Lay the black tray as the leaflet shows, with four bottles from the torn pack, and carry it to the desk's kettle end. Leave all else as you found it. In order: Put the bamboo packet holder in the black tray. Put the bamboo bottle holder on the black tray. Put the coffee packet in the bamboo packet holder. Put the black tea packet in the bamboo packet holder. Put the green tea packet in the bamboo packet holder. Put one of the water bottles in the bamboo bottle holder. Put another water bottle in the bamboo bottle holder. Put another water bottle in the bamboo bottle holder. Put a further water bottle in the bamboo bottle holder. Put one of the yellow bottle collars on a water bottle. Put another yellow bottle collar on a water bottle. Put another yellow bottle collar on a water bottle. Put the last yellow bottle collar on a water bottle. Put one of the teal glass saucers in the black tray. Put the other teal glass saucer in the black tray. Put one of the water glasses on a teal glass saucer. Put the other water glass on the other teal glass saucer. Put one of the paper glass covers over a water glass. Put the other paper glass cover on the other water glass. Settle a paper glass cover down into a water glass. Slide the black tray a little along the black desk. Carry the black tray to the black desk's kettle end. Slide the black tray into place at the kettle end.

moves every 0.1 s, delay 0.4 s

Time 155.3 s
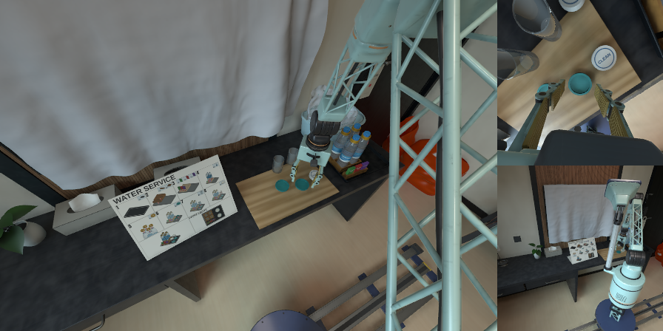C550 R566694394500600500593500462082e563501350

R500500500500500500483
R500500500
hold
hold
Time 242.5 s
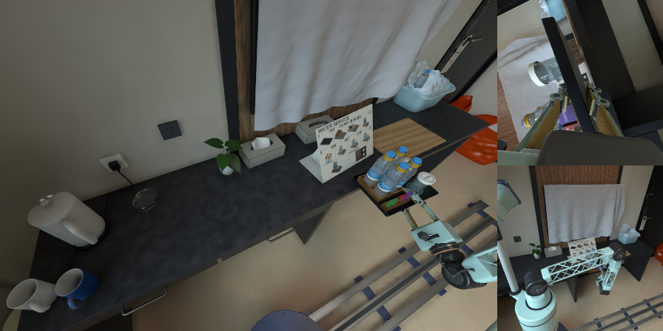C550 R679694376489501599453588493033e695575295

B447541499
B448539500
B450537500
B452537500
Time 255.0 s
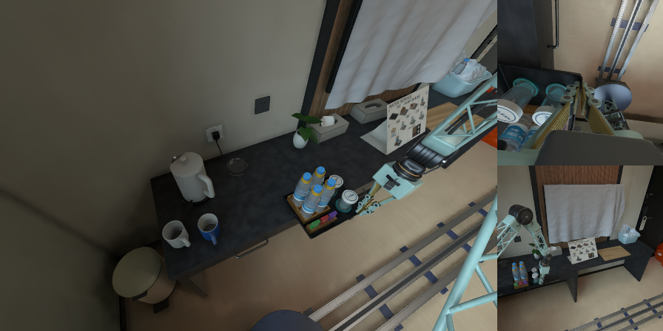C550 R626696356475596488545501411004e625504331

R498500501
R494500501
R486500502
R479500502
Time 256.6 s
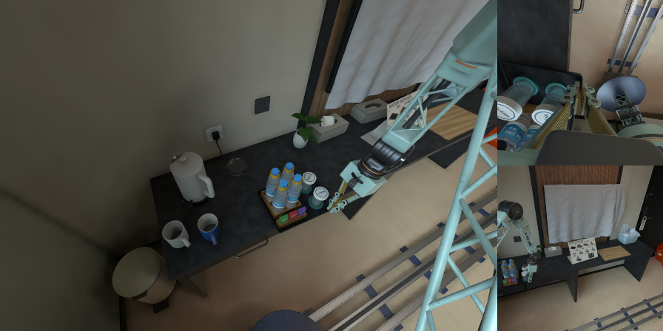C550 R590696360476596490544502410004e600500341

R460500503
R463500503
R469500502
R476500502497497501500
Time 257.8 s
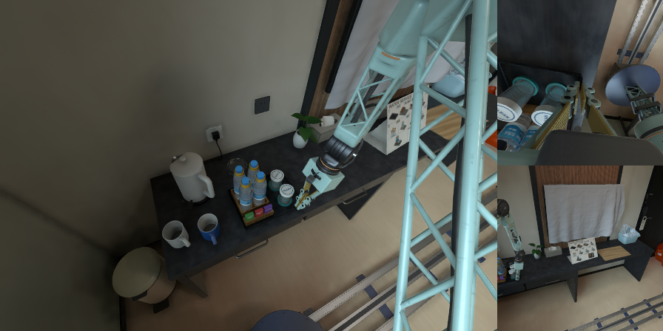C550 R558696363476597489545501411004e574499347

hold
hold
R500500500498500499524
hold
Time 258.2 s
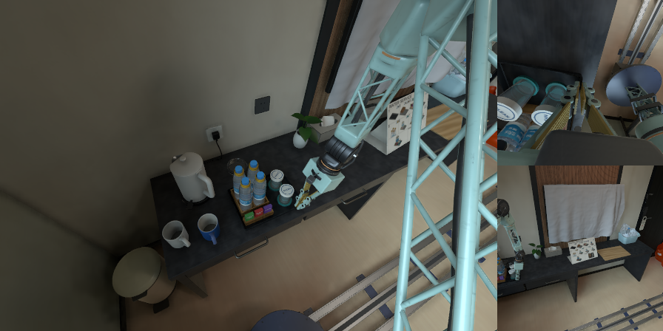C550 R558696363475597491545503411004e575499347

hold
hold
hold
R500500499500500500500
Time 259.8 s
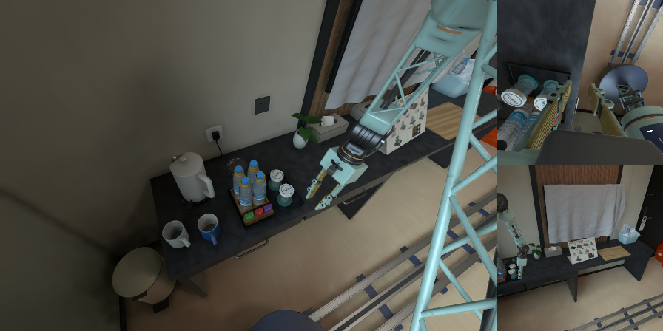C550 R574677358475596488546501411063e585484331

hold
hold
hold
hold
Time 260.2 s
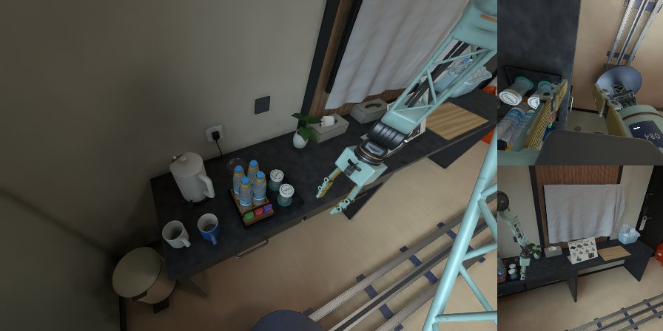C550 R581673354475596487546500411070e589481327

hold
hold
hold
hold
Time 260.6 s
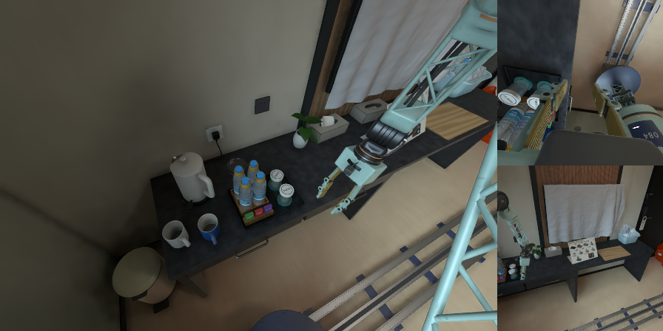C550 R581673354476596487547500412070e589482327

hold
hold
hold
hold
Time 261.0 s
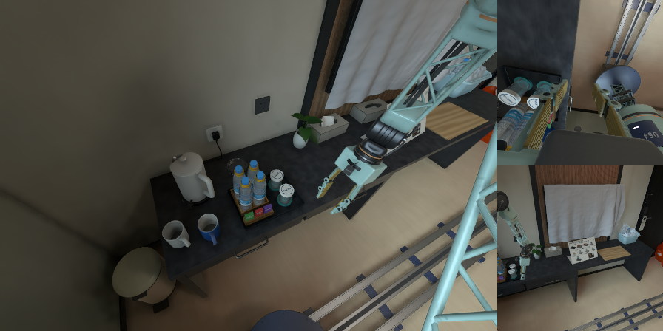C550 R581674354476596487547499412070e589482327

hold
hold
hold
hold
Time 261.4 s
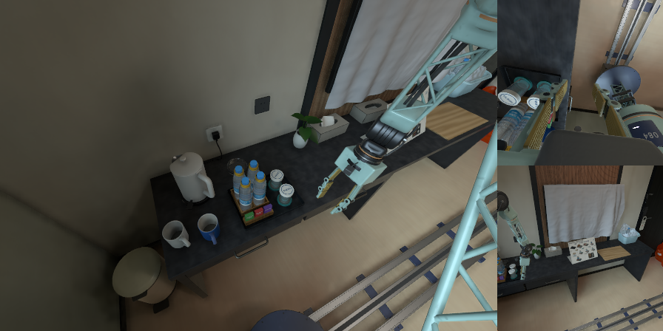C550 R581674354476596487547499412070e589482327

done
